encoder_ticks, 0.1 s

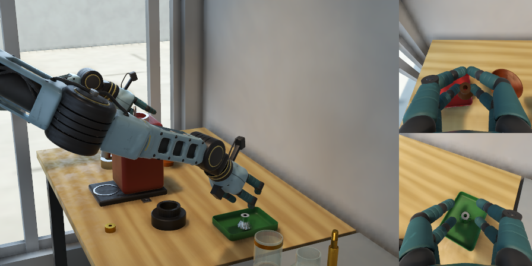R joints 54 53 -77 69 -100 21 -96, 650 -338 89, 68 23 -70, 32 -95 0, 35, tips 19 -26 131, 19 26 131, -19 25 131, -19 -25 131. L joints 27 9 -10 71 16 -43 87, 702 211 127, 80 -13 -59, -16 -99 0, 0, tips 19 9 128, 19 -5 127, -19 -16 131, -19 15 131. Torso joints 706. Base. Camera -90 -1253 642, 53 78 -33, 83 -56 1
2657,2652,1176,2831,909,2292,955,35,19,-26,131,19,26,131,-19,25,131,-19,-25,131,2361,2147,1930,2860,2225,1556,3033,0,19,9,128,19,-5,127,-19,-16,131,-19,15,131,706,0,0,2048

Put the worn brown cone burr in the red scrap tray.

2657,2652,1176,2832,910,2292,955,35,19,-27,131,19,26,131,-19,25,131,-19,-25,131,2404,2119,1965,2695,2143,1669,3083,0,19,9,128,19,-4,126,-19,-4,126,-19,3,126,707,0,0,2048
